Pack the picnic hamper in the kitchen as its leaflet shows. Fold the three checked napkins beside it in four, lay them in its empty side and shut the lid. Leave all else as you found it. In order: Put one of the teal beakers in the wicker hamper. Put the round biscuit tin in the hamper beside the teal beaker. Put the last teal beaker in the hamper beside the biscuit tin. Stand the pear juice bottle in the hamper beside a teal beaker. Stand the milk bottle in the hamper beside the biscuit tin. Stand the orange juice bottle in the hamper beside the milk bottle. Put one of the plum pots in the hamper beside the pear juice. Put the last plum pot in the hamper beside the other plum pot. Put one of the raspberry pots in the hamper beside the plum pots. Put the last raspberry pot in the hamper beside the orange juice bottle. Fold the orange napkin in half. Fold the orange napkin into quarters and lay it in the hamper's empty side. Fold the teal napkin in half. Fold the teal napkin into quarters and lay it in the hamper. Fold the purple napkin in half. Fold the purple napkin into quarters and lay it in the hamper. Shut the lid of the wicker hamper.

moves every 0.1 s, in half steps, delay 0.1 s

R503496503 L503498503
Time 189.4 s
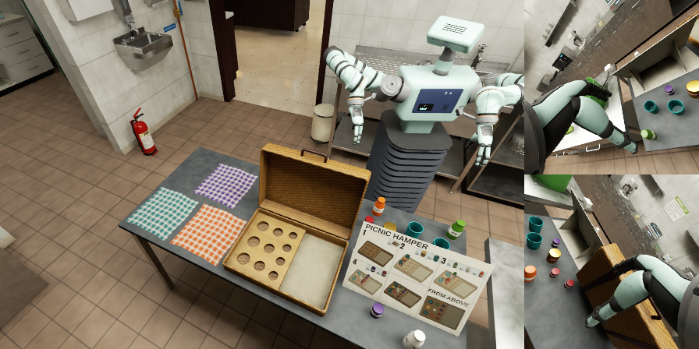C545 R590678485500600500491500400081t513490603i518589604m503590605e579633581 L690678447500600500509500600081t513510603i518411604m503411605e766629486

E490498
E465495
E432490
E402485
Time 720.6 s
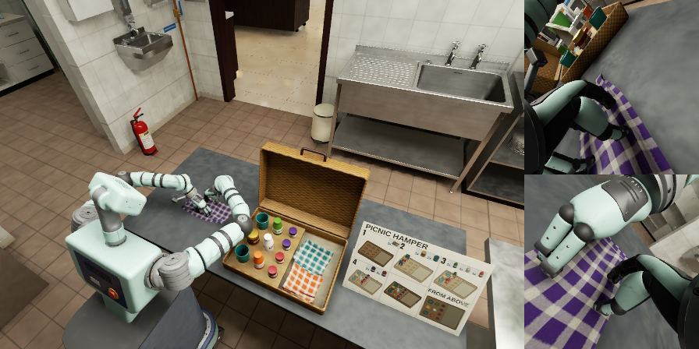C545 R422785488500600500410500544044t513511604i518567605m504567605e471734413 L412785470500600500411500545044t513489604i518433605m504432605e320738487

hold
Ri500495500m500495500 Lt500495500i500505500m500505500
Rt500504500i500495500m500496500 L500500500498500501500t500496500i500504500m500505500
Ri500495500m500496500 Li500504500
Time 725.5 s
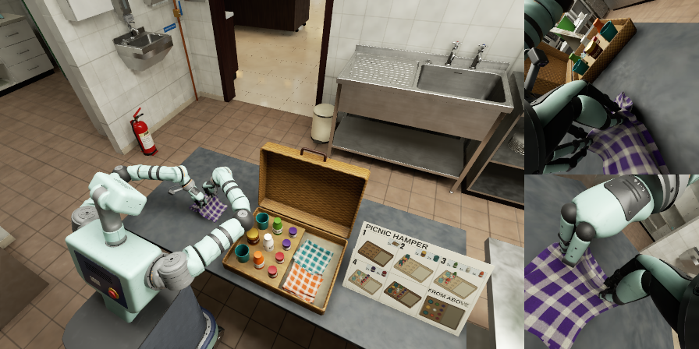C545 R422771488500600501410500545000t513528605i519541605m503542606e472726413 L412771470500600500411500545000t512470605i519458605m502458606e320730488

Lm500509495
hold
R500494497 L499494496
R500484497e491498502 L499484496e502490496
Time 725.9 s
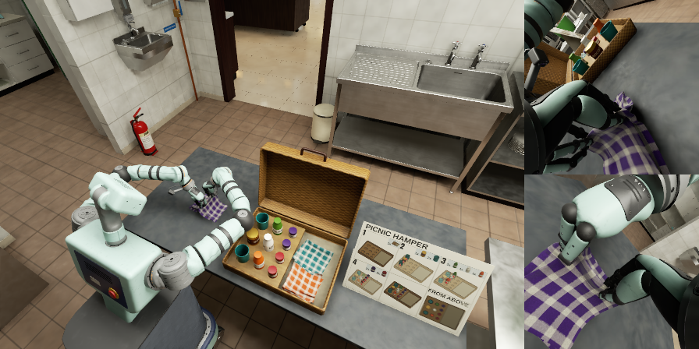C545 R422771488500600500410500545000t513528605i519541605m503542606e472726413 L412771470500600500411500545000t513470605i519458605m504458606e320730488

R499472498e486492498 L497472497e502480490
R497460497502500499500e479484496 L497462497e502470486
R498454494e478478495 L498456494502500499500e502464483
R499448496e476470496 L499448496e502460483
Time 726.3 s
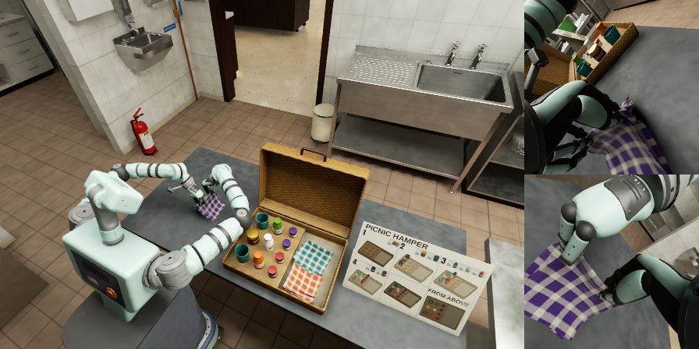C545 R422765488501600501410500545000t513528605i519541605m503542606e470723412 L412765470500600500411500545000t513470605i519458605m503458606e320725486

R499448498e475468497 L499448498e503460482
R499456498e475468497 L499456498e503462482
R500456500e476466496 L499458498e503462482
R499460498e477468498 L499460498e503464485
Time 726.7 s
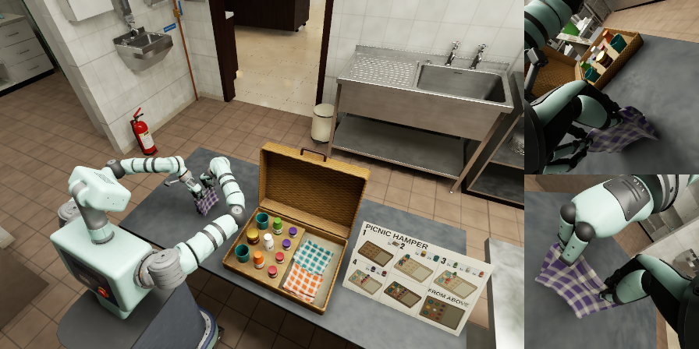C545 R422754488501600501410500545000t513528605i519541605m503542606e466715410 L412754470501600501411500545000t513470605i519458605m503458606e320715483

R500464497e477470498 L499462498e503468485
R500462497e477468498 L499460498e503466485
R499456498e476464499 L499458498e503464485
R499460498e476466499 L497460497e504466486
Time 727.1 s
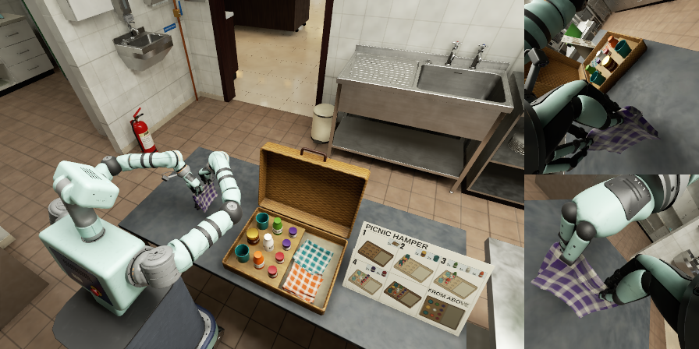C545 R422746488501600501410500545000t513528605i519541605m503542606e462708409 L412745470501600501411500545000t513470605i519458605m503458606e320706479

R499462498e477468500 L499462496e504468486
R500460497e479466499 L499462498e506468488
R500464497e479466499 L499464498e506468488
R500464497e477466500 L500462497e506466488
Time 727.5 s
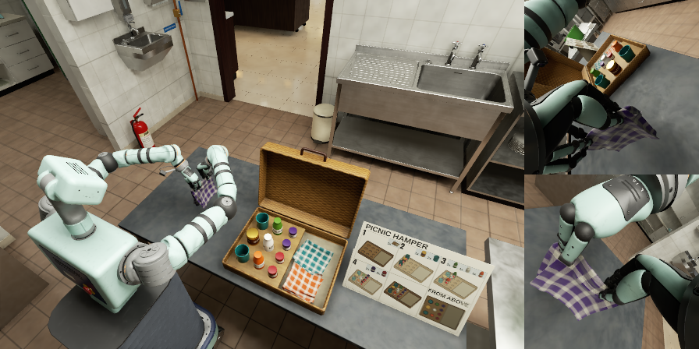C545 R422738488501600501410500545000t513528605i519541605m503542606e458700409 L412738470501600501411500545000t513470605i519458605m503458606e320698477

R499460498e476466502 L499460498e506466488
R499460498e476466502 L499462498e506468488
R500462497500500500500e476464502 L499462498e506468488
R499458498e474462503 L499458498498500501500e507466487
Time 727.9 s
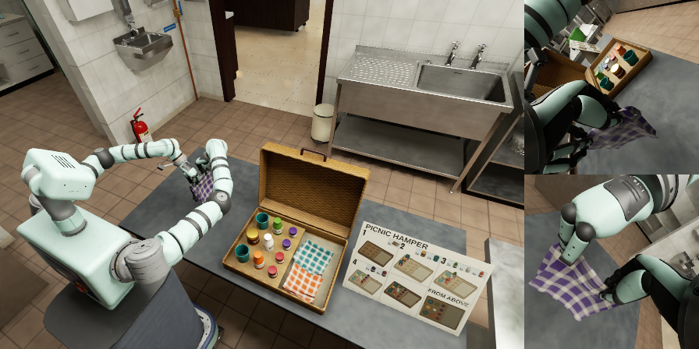C545 R422729488501600501410500545000t513528605i519541605m503542606e454692408 L412729470501600501411500545000t513470605i519458605m503458606e320691474

R499460498e474464503 L499460498e507468487
R500470497e474468503 L499468496e506472488
R500480497500500500500e478478502 L499480496e505482491
Re485492504 Le503496495
